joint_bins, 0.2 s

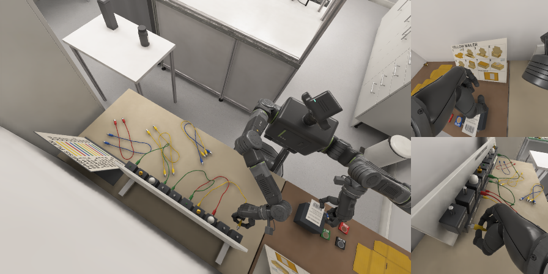R joints 121 1 -109 63 -101 99 -22, 657 -51 140, 49 9 -87, 0 -99 -10, 1, tips 18 35 106, 19 57 108, 7 45 63, -10 42 56, -22 42 51. L joints 141 45 -85 109 -91 104 -79, 468 179 320, 16 -23 -96, -82 -57 0, 12, tips 17 -28 106, 17 -66 108, 7 -43 74, -10 -40 66, -22 -39 59. Torso joints 173. Base. Camera 812 -245 1105, -42 -16 -89, -53 85 9

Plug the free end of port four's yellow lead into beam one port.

126 124 128 117 129 128 123 1 128 128 128 128 128 128 128 128 128 128 128 128 128 128 128 128 128 128 128 128 128 128 33 128 128 128 128 128 128 128 128 128 128 128 128 128 128 128 128 128 128 128
